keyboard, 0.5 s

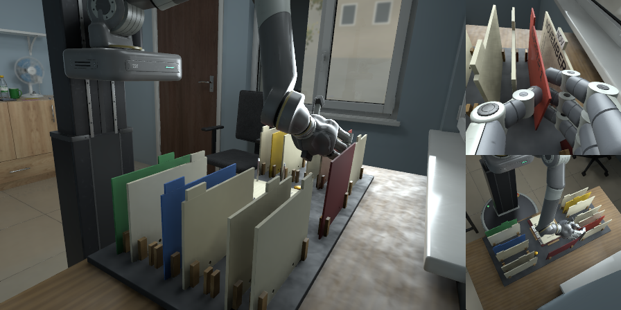R 289 207 800, 65 49 58, 71 -13 -69, 0, tips 0 -12 176, 30 10 178, 0 9 178, -30 9 178. Base. Camera 342, 1 27 96, 100 -4 0

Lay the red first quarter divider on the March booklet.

> a1 r45 s1 thumb 0 8 -4 index 0 -5 -2 middle 0 -4 -2 ring 0 -4 -2
